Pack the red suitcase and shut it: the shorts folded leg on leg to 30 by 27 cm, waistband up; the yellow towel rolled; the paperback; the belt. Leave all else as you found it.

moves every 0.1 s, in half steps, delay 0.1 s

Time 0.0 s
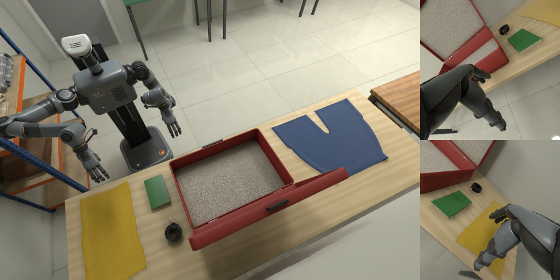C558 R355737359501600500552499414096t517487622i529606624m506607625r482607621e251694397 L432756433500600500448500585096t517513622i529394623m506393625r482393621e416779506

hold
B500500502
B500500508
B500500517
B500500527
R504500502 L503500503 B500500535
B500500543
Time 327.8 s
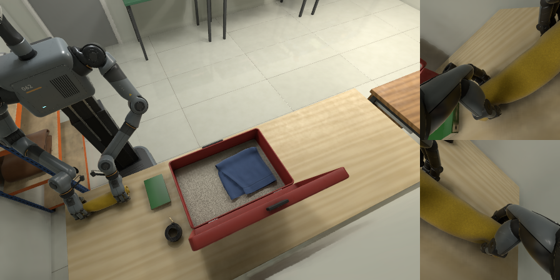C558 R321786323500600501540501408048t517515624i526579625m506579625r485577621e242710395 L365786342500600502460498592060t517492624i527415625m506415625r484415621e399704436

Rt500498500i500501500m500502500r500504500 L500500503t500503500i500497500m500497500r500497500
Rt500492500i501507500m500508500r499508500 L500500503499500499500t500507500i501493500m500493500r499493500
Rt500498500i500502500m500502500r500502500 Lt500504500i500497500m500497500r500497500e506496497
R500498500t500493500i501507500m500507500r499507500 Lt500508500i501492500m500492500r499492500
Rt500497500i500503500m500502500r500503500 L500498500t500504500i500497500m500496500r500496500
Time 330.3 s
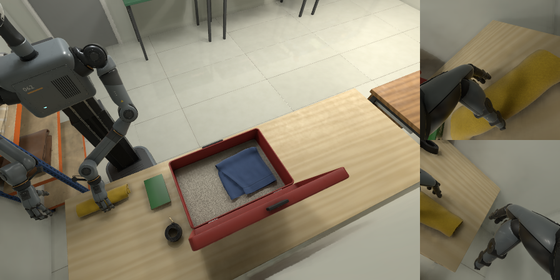C558 R289752320499600500540500408096t516489622i529604624m506605625r482604621e211686400 L343783334499600500460499592096t517511622i529395624m506395624r482395621e385706426

R499496501499500499500 B500500501
L496498501
hold
R497500500
R500502494
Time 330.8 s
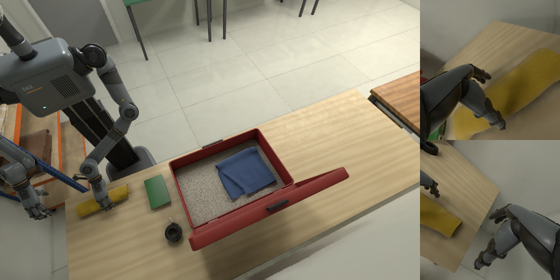C558 R289752319500600499540499408096t516489622i529604624m506605625r482604621e211686400 L346782335499600500460500591096t517511622i529395624m506395624r482395621e387706427

R503502489
R505502485501500499500
R507502485
R509502483501500501500
R509504483 L500500500
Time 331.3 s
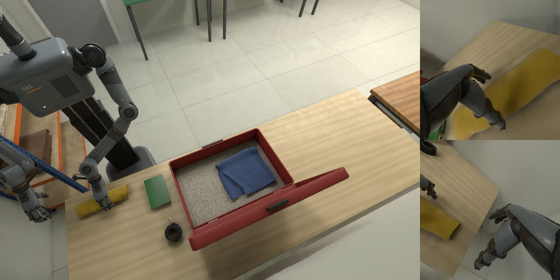C558 R291753315500600500540500408096t516489622i529604624m506605625r482604621e213688396 L345782335499600500460500591096t517511622i529395624m506395624r482395621e387706427

R508506476
R509506469
R511506465
R514506465
R514506465
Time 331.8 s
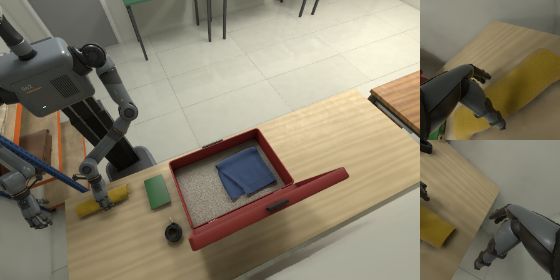C558 R294754308500600500540500408096t516489622i529604624m506605625r482604621e216691388 L345782335500600500460500591096t517511622i529395624m506395624r482395621e387706427

R514506465
R512506466
R512506466
R512506466
R512506469
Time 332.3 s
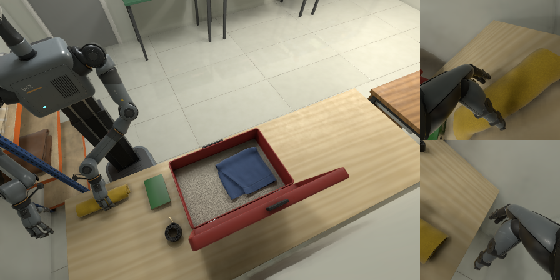C558 R297756297500600500540500408096t516489622i529604624m506605625r482604621e221693381 L345782335500600500460500591096t517511622i529395624m506395624r482395621e387706427

R508502482
R503500494
hold
hold
hold
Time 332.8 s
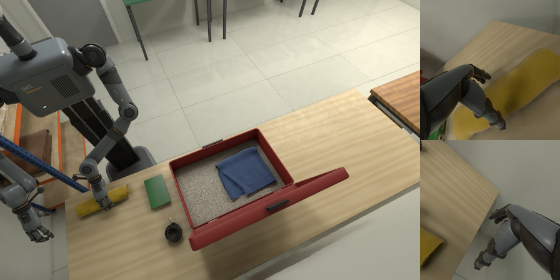C558 R298756296500600500540500408096t516489622i529604624m506605625r482604621e223694379 L345782335500600500460500591096t517511622i529395624m506395624r482395621e387706427

Lm500499500r500499500
L494502500
L486504500t500501499i500499499
L482506501t500501500
L482504501t500502499i500498499m500499500r500499500
L482504501
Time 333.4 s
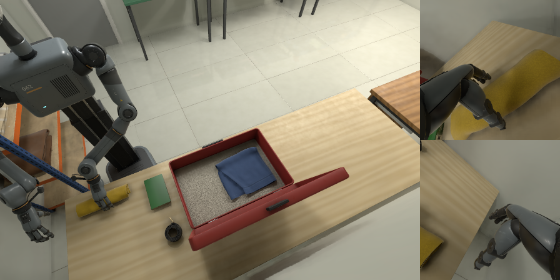C558 R298756296500600500540500408096t516489622i529604624m506605625r482604621e223694379 L342783335500600500459500591096t517512622i529398625m506394624r482394621e384706426

L483506500500502500500
L489510500
L493512498
L494512500
L494512500
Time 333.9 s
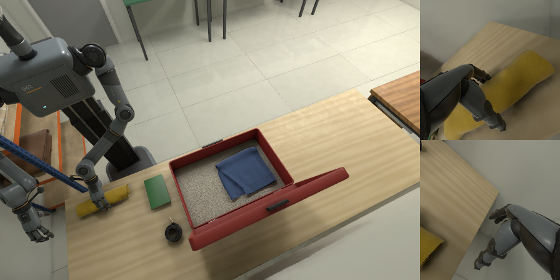C558 R298756296500600500540500408096t516489622i529604624m506605625r482604621e223694379 L339786335500600500460500592096t516513621i529398625m506393624r482393621e381707425

hold
L500502500
hold
Lt500497501i500499499m500502500r500503500
hold
Lt500495502i500501500m500505500r500505500
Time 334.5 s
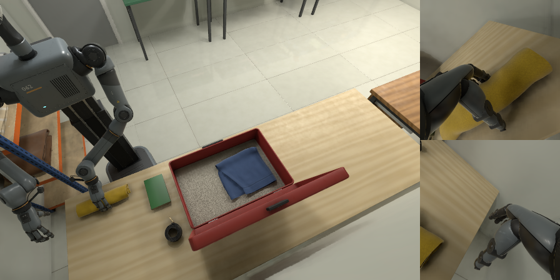C558 R298756296500600500540500408096t516489622i529604624m506605625r482604621e223694379 L338787335499600500460500592096t517511622i528400625m506395624r482395621e380707425

L501500499
Lt500495501i500500499m500505500r500505500
Lt500493501i500497499m500501500r500505500
L499500499t500483503i500502501m500503501
Lt500500499i500497498m500502500r500501500
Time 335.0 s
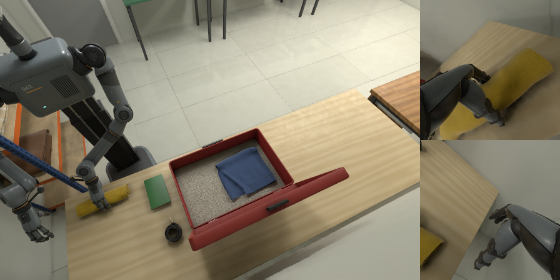C558 R298756296500600500540500408096t516489622i529604624m506605625r482604621e223694379 L339787334500600500460500592083t517501625i528404627m506400625r483402621e380707425

L500500500t500494501i500499500m500504500r500502500
Lt501483500i500507501m500507500
Lt502466498i499517502m500511500r500504500
Li499516501
Lt501479495i499511498m500509499r500505500
